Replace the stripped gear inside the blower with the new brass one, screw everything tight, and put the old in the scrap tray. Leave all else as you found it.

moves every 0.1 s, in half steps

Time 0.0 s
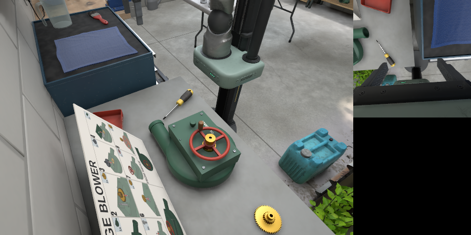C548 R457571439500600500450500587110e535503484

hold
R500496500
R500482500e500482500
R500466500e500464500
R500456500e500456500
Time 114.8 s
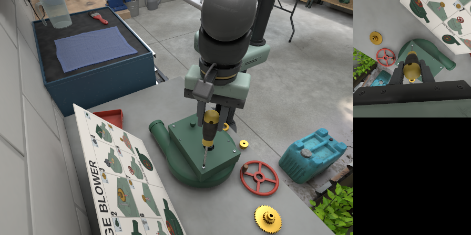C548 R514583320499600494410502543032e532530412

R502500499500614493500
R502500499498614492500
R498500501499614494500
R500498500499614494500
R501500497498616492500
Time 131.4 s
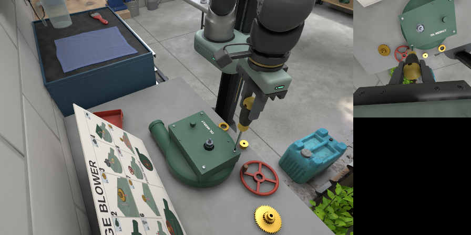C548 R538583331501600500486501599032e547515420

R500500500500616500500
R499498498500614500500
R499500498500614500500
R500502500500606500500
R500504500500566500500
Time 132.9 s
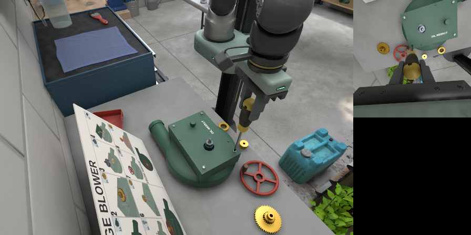C548 R538584331501600500458501591032e546515420

R500506500500384500500
R500506500500384500500
R497506499500382500500
R499506498500382500500
R499506498500384500500
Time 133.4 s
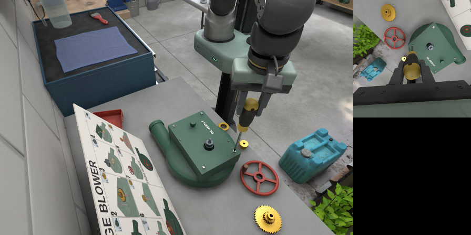C548 R538584331501600501400501502032e540516420

R500506500500384500500e487504498
R498506501500384500500
R498506501500382500500
R500506500500382500500
R499506498500384500500
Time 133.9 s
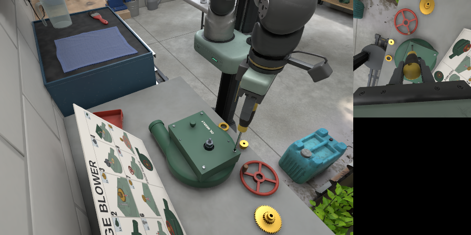C548 R538584331499600501454500411032e536517420

R500506500500384500500
R498506501500384500500
R500506500500382500500
R499506498500382500500
R499506498502392499500
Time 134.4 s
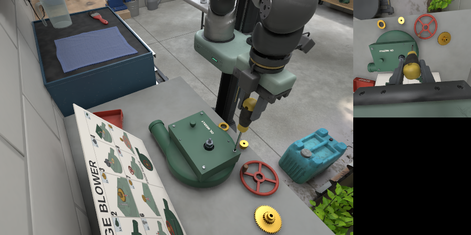C548 R538584331499600500558500418032e530518421

R499506498500432500500
R500506500
hold
hold
R497502499
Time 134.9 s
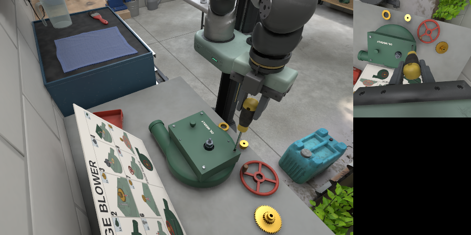C548 R538584331499600499572500431032e529518421

R500498500
R500494500
R500492500500506500500
R500494500500548500500
R500498500500594500500
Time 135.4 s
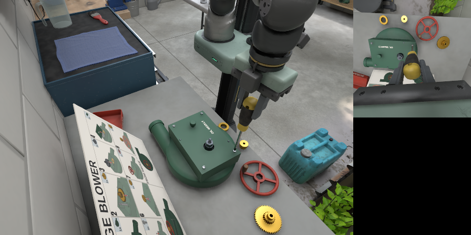C548 R538583331499600500552500415032e529518421

R500498500500610500500
R498500501500614500500
R500500500502614499500
R501500502502614499500
R500500500500614500500
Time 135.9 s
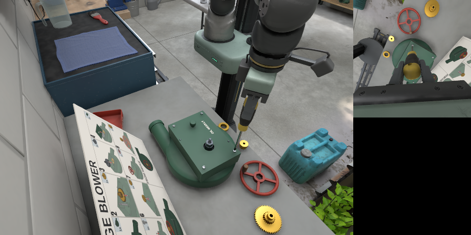C548 R538583331500600501447501415032e535517420

R500498500500614500500
R502498499500614500500
R502500499500614500500
R500500500500616500500
R501500502500614500500
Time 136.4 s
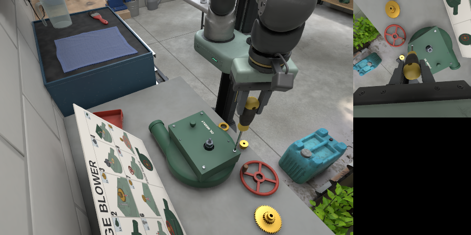C548 R538583331501600501400501510032e540516420

R501500502500614500500
R500500500502614499500
R500500500502614499500
R500502500500614500500
R500500500500616500500
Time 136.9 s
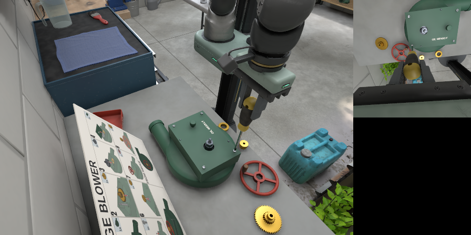C548 R538583331501600500464501593032e545515420

R500500500500616500500
R499500498500614500500
R500498500500614500500
R500500500500614500500
R500502500501606502500
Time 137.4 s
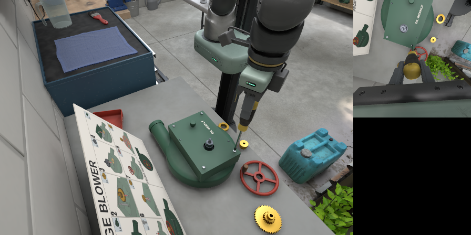C548 R538583331501600499567500574032e551515420

R500504500501566502500e521504497
R499506498
R500506500
R498508501500492500500
R500508500500450500500
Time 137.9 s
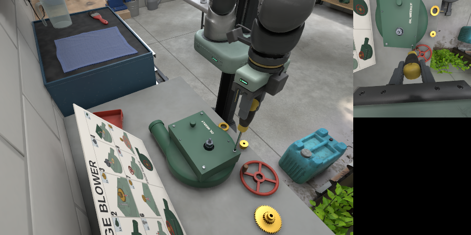C548 R538584331500600499575501566032e553516420

R500508500501406502500
R498506501500388500500
R498506501500384500500
R498506501500384500500
R500506500501384502500
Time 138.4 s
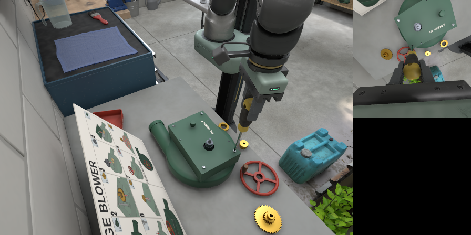C548 R538584331501600499479501598032e547515420

R500506500501384502500
R497506499500384500500
R497506499502384499500
R498506501500382500500
R500506500500382500500
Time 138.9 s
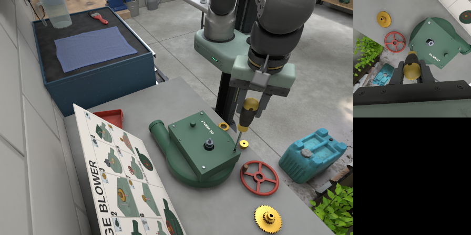C548 R538584331501600500403501524032e541515420

R498506501500384500500
R497506499500384500500
R500506500500384500500
R500506500500384500500
R500506500500384500500
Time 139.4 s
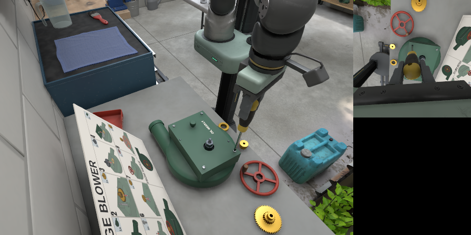C548 R538584331499600501435500424032e536516420

R500506500500382500500
R499506498500382500500
R497506499500384500500
R497506499500384500500
R500506500500384500500
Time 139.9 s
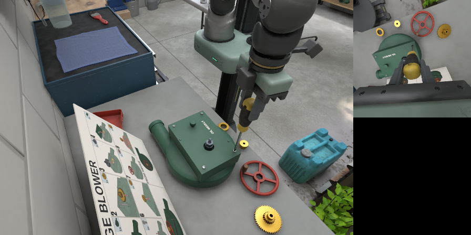C548 R538584331499600500540500408032e530517420

R500506500500392500500
R500506500500432500500
R499506498502476499500
hold
R500506500
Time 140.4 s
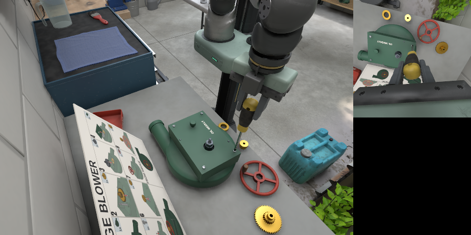C548 R538584330499600500573500431032e528518420

hold
R500502500
R500498500
R500494500
R501492502500508500500
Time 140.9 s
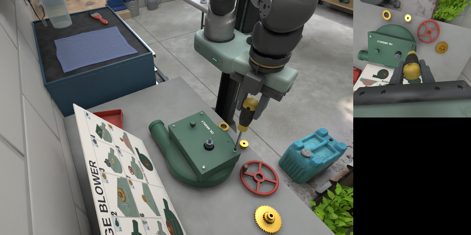C548 R538583330499600500572500431032e528518420

R501494502500548500500
R498498501500592500500
R498498501501612502500
R500498500501614502500
R500500500500614500500
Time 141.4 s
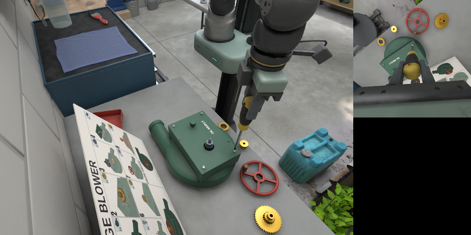C548 R538583331499600501489501401032e532517420

R500500500500614500500
R500500500500614500500
R502500499500614500500
R500500500500614500500
R500500500500614500500
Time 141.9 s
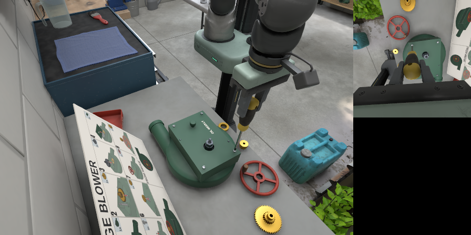C548 R538583331500600501406501466032e537516420

R500500500500614500500
R500500500500614500500
R500500500500616500500e528498500
R500500500500616500500
R501500502500614500500
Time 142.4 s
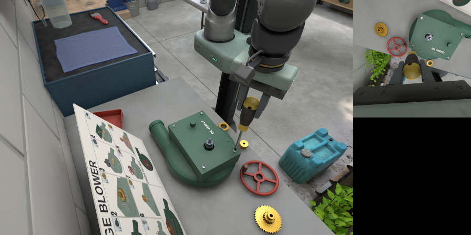C548 R538583331501600500428501569032e543515420

R498500501500614500500
R500500500500614500500
R502500499500614500500
R499500498500614500500
R499498498500614500500
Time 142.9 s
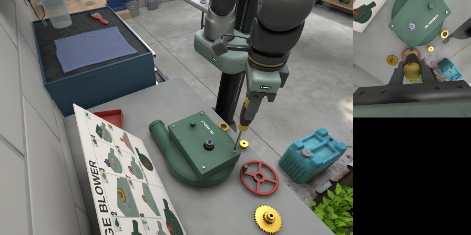C548 R538583331501600499529501596032e549515420

R500500500500614500500
R500500500500606500500
R500504500500566500500
R500506500500522500500
R500508500
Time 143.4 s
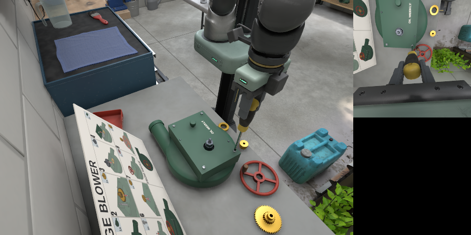C548 R538584331500600499580501560032e553516420

R500508500500492500500
R500508500501452502500
R500508500501408502500
R498506501500390500500
R498506501500386500500
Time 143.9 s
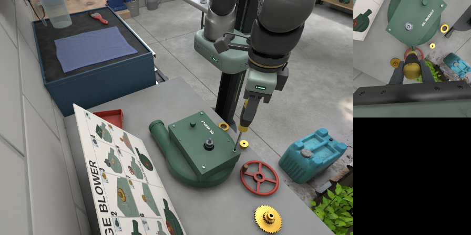C548 R538584331501600499524501597032e549515420

R498506501500386500500
R499506498500386500500
R497506499500386500500
R500506500501386502500
R500506500501384502500
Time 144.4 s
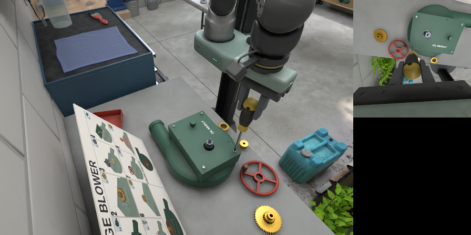C548 R538584331501600500425500566032e543515420

R498506501500386500500
R497506499502386499500
R497506499500394500500
R500506500500434500500
R500506500500476500500
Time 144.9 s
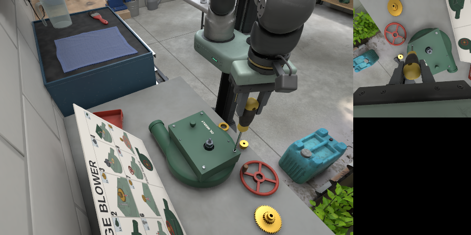C548 R538584331501600501401501489032e539516420

hold
hold
R500502500
R498494501
R497480502500506500500
R490468506500520500500
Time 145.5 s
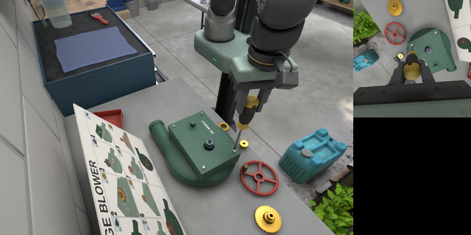C548 R537581331501600501400501492032e538516421

R474470515500552500500
R456476524500582500500
R447480529500596500500
R446482530500600500500
R447484529500600500500
